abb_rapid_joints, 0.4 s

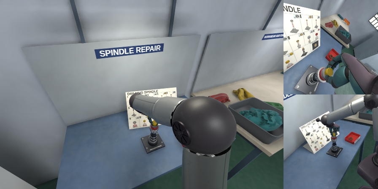R joints -30 22 -1 98 -40 69 112, 499 119 223, 0 -1 -100, 42 -91 1, 20, tips 16 27 124, 24 61 125, 7 62 125, -11 43 56, -22 41 51. Torso joints 663. Base. Camera 29 162 765, 81 7 -58, 8 -100 0
MoveAbsJ [-30.3,21.6,-0.5,98.1,-40.0,69.3,112.3], vmax, fine, tool0;
g_MoveTo 19.5;
Set_thumb [15.9,27.2,124.0];
Set_index [24.4,61.4,125.5];
Set_middle [6.6,62.1,125.3];
Set_ring [-10.5,42.7,56.1];
Set_little [-21.9,41.4,50.9];
Set_torso [663.0];
Set_base [0.0,0.0,0.0];

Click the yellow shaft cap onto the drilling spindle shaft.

MoveAbsJ [-30.2,21.4,-0.5,98.0,-40.0,69.3,111.7], vmax, fine, tool0;
g_MoveTo 33.6;
Set_thumb [15.7,15.8,123.9];
Set_index [25.0,73.6,125.2];
Set_middle [6.8,74.7,125.1];
Set_ring [-10.6,42.4,57.1];
Set_little [-21.4,41.0,51.7];
Set_base [-0.1,0.1,0.0];
